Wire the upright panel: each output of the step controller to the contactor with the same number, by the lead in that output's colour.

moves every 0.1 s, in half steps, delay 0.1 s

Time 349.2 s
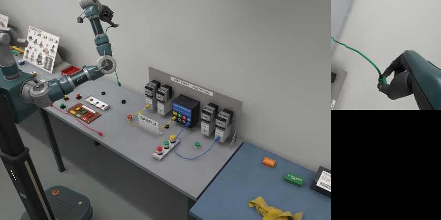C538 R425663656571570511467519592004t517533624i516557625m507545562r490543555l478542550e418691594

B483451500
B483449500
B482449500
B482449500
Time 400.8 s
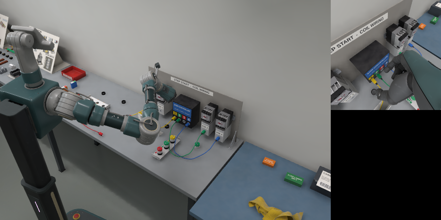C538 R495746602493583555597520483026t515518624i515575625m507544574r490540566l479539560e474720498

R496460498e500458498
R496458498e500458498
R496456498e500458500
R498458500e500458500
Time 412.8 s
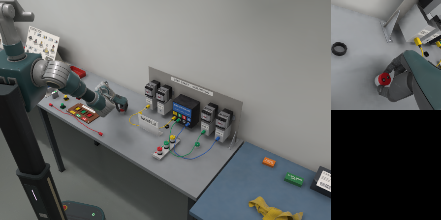C538 R419810656499600500599501517014t515527624i515566626m507545563r490543556l478542551e412739570

R478498522500536498500
R478498522500536498500
R478498520500534500500
R482498518500530500500
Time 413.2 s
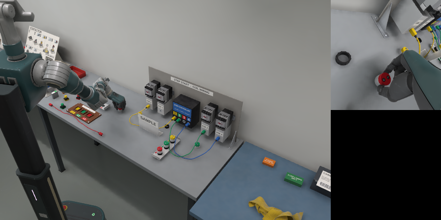C538 R415810661500600501599500489014t515527624i515566626m507545563r490543556l478542551e401736583

R486500512500522500500
R490504506500514500500
R494504502t502508498
R496500500
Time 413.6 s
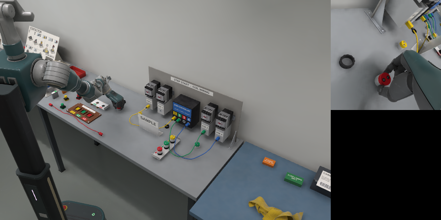C538 R412811664500600500597501474014t515527624i515566626m507545563r490543556l478542551e393731592

R498498498500500500500
hold
hold
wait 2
R498496496
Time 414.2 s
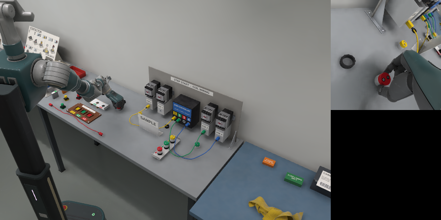C538 R412811664499600500597501474014t516527624i515566626m507545563r490543556l478542551e392730593

hold
hold
hold
hold
R496502498500500498500
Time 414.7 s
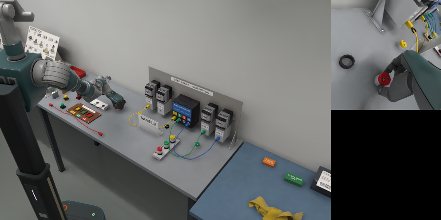C538 R412811664499600500597501474014t516527624i515566626m507545563r490543556l478542551e393731592

R496504498
R496504498
R498504498
R498498498
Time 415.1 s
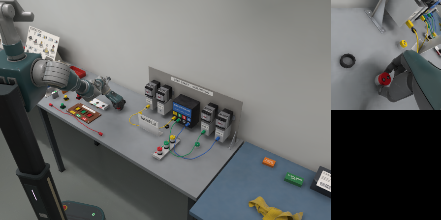C538 R412811664500600500597500474013t516527624i515566625m507545563r490543556l478542551e391730594

hold
hold
hold
R498498496
hold
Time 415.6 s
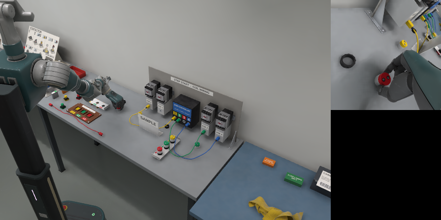C538 R412811664500600500597500474014t516527624i515566625m507545563r490543556l478542551e391730593

Rt500505499i501495499
Rt500501500i500499500
Rt500499500i500501500
Rt500498500i500502500
Rt500498500i500502500
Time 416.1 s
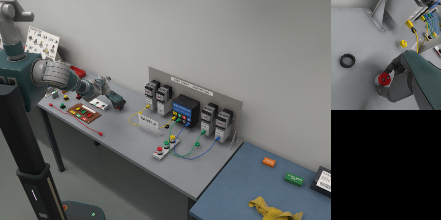C538 R412811664500600500597500474015t516526624i515567626m507545563r490543556l478542551e392730593

Rt500497500i500503500
Rt500496500i500505500m500499504r500499502l500499501
Rm500498507r500498506l501498505
Rm500498507r500499504l500499504
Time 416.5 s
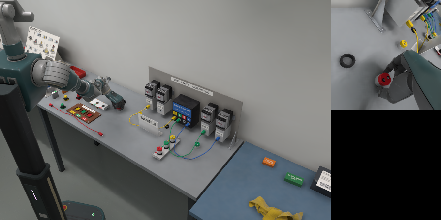C538 R412811664500600500597500474020t516522624i515571626m507545564r490543556l478542551e392730593

Rt499499500m499500506r500497504l501498504
R498494498m499500504r500498504l501498503
R498484498l501499503
R498474498m500500502
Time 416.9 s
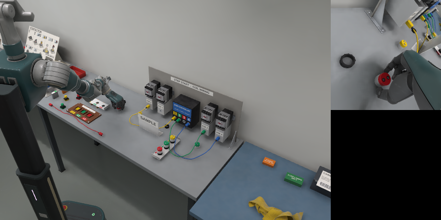C538 R412811664500600500597500474023t515520624i515573626m506543572r490539563l479539557e392730593

R498464496r500501502l500500501
R494458494l500500501
R490454490l500500501
R488454486
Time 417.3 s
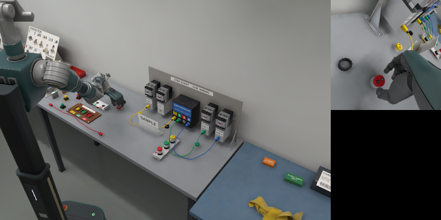C538 R412804664500600500597500474023t515520624i515573626m506543574r490540565l479539559e396732590

R488460484
R488468486
R492478488
R494484494
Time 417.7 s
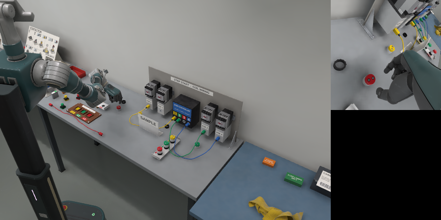C538 R410795661500600501597500474023t515520624i515573626m506543574r490540566l479539559e399735585

hold
hold
hold
R498498498
Rt500502500i500497500
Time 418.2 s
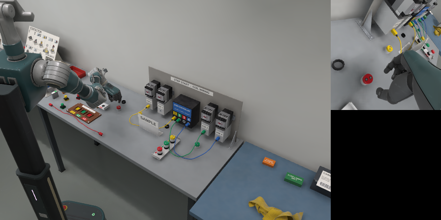C538 R409794660500600500597500474023t515520624i515573626m506543574r490540566l479539559e399735585

R498494498496496500500t500503500i500496499
R498488498492488502500t501507499i501491498m500500498r500500498l500501498
R498488498488482502500t501500500i500499500m500501500r500500501l500500501
R498494498486478502500t500503500i500497500m500501500r499500500l501500500
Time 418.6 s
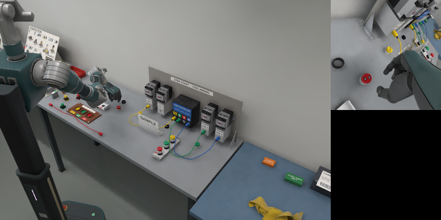C538 R409792660499600496598500480015t515525624i516567624m506543573r490540565l478539558e400735585

R496508494482474502500t499498501i499503501m500500501r500500501l500500501
R496520490480470502500m500500501
R496530482480470500500
R496534474480470500500
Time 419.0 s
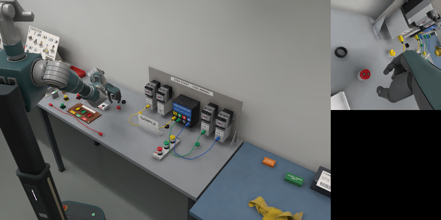C538 R409795658501598482600500501018t515523625i515570626m506543574r490540566l478539559e401734585

R493532462480470498500
R493526452482470496500e521512470
R493516438482468496500
R493504426480470496500
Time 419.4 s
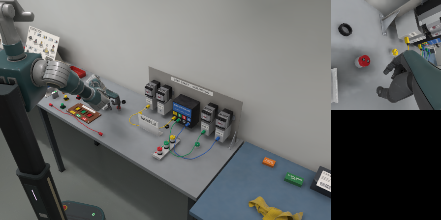C538 R408802649508595469597499524019t515523625i515570626m506544574r490540566l478539559e404736581

R487494414480470494500
R482486408480470492500
R476482406482470490500
R470480410482470490500e535502451
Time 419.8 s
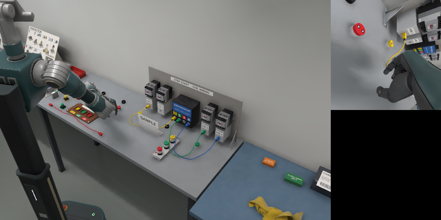C538 R406800629521589459589500546019t515523625i515570626m506544574r490540566l478539559e412740567

R465486425484474492500e521502466
R463492443486478492500e479528448
R463494447488478492500e443548425
R453498441486476490500e433548419
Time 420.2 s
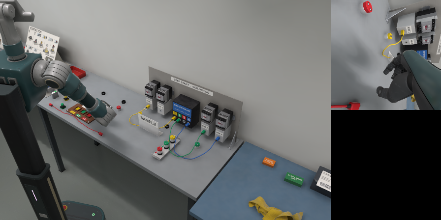C538 R400797614535582455578500562019t515523625i515570626m506544574r490540566l478539559e415743556

R443502439486474486500e435536429
R439506449486474486500e441526445
R443510461488476488500e447518455
R456510473492482490500e455514465
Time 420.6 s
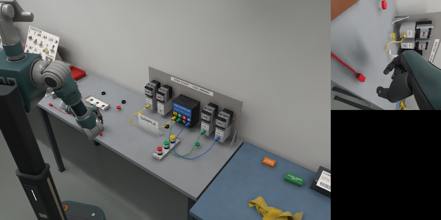C538 R389797602551574456565501576019t515523625i515570626m506544574r490540566l478539559e401751541

R468508481496488492500e464510473
R482506490498492496500e478504484
R492502496
hold
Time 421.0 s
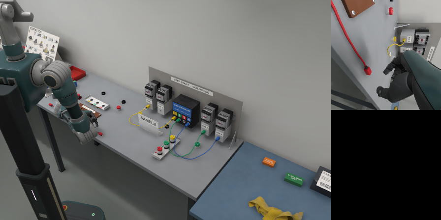C538 R384798599558570459558500581019t515523625i515570626m506544574r490540566l478539559e393753535

hold
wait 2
R498500500
R498502500
hold
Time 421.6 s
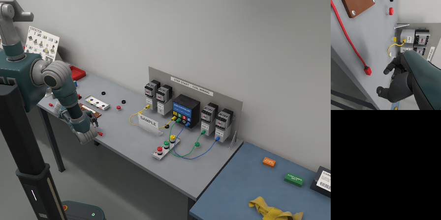C538 R384798599558570459558500581019t515523625i515570626m506544574r490540566l478539559e393753535

hold
hold
R502508506500502500500e486504498
R506518514500506500500e474506496
R508528516500506500500e478504504
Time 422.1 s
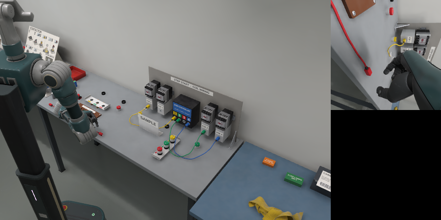C538 R384799600557570458559500581019t515523625i515570626m506544574r490540566l478539559e392754535

R508534514500504500500
R506532510
R502524504
R500512500
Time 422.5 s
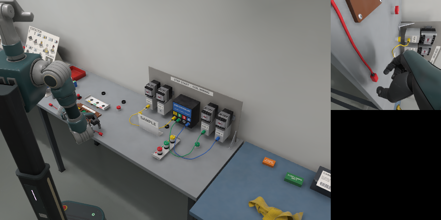C538 R386806603556570456561501579019t515523625i515570626m506544574r490540566l478539559e388754536

R498502498502500500500
hold
hold
hold
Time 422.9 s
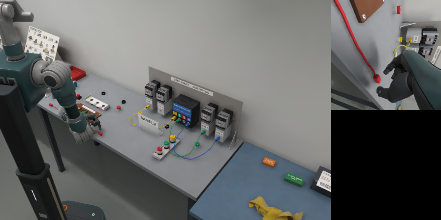C538 R386807603556571456562500579019t515523625i515570626m506544574r490540566l478539559e388754536

R502502498
R504506498
R506506498
R506506498
R506506498
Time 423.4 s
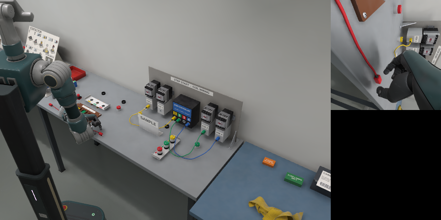C538 R387808603556571456562500579019t515523625i515570626m506544574r490540566l478539559e389754536

R506506496
R504506496
R504508498
R504508498
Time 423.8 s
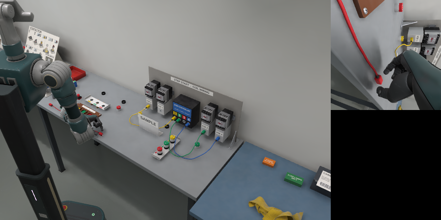C538 R389810602556571456561500579019t515523625i515570626m506544574r490540566l478539559e390754536

R502508498
R500510498
R498510500
R498508500
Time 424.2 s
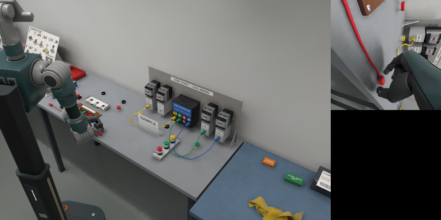C538 R390812602556571456562500579019t515523625i515570626m506544574r490540566l478539559e390754536

R498508500
R498510498
R498498498
Rt502500500
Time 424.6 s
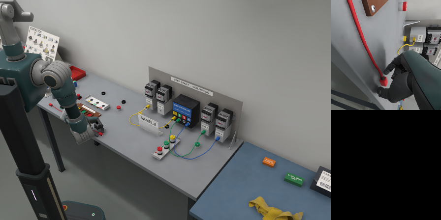C538 R390813603556571457562500579019t513523625i514570625m506544574r490540566l478539559e389754536

hold
hold
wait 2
Rt501505500i500496500
Rt500506500i500494500
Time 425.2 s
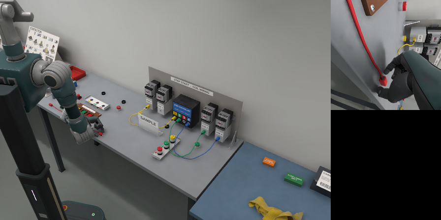C538 R390813602556571456561500579019t515523625i515570626m506544574r490540566l478539559e389754536

Rt500506500i500494500
Rt500506500i500494500
Rt501505500i501494500
R498500498t501505500i501493500
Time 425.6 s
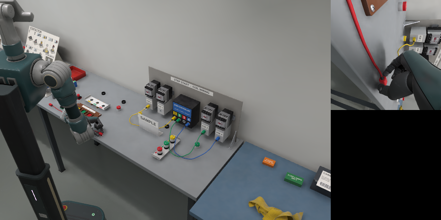C538 R390813602556571456561500579008t515530625i515563626m506544574r490540566l478539559e389754536

Rt500505500i501493500
hold
Rt501513496i502485495m500500499r500500499l501500499
Rt503525490i505475488m500500497r500500497l501500497
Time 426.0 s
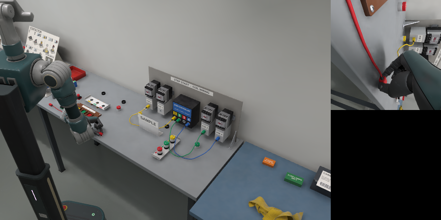C538 R390813603556571457561500579003t515533625i515560627m506544574r490540566l478539559e389754536

Rt504528487i506472485
Rt504530486i506470484m500500497r500500497l501500497
Rt504531485i506469483m500500497r500500497
Ri506469484m500500497r500500497l500500498
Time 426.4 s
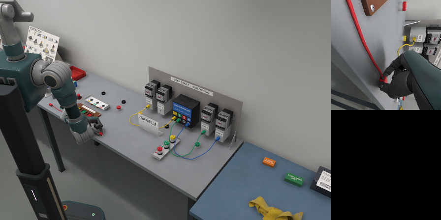C538 R390813602556571457561500579001t515535624i516558626m506544571r490540562l479539556e389754536

Rt504530486m500500497r500500497l500500498
R494498500500498500500
R484484502500494500500m500500497r500501497l500501498
R472466504500488500500t503526488i505472486m500500497l500501498
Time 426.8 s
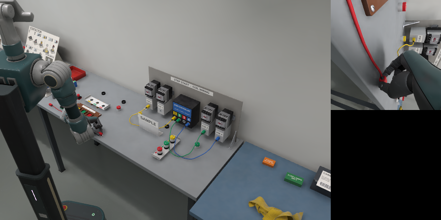C538 R389813602556571457561500580001t515535624i516558626m506544567r491540559l479539554e389754536

R460446507500482498500t502518493i503480492m500500497l500501498
R452432509502478498500t502514495i502485494m500500497r499501498
R450420511502472500500m500501498l500501499
R458412511500468500500t502518494i503482493r499501499
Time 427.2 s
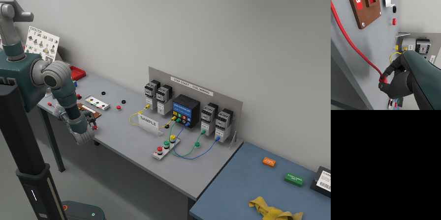C538 R381800605562571467548499588002t515534624i516559626m507544564r490541556l479541551e390754534

R478412508500466498500t503521492i504479491r500502500l500501500e522496484
R506420508502464498500t503524490i504476489e523494462
R546438503502466500500t504527489i505473487e551486449
R578454501502468500500t504529487i503470485e589470453
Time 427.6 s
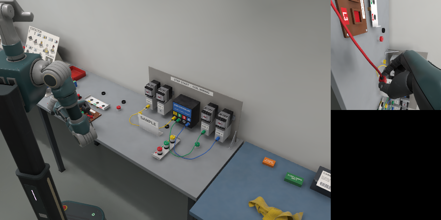C538 R379782607569571485524498597002t515535624i519558626m506545563r490543556l478542551e394753530

R596472500502470498500t506530486i504469483e613454456
R600484498502472498500i506469484e617442458
R588492499502476500500e605438462
R572494499502482500500t505527488i505472486r500500499e586440471
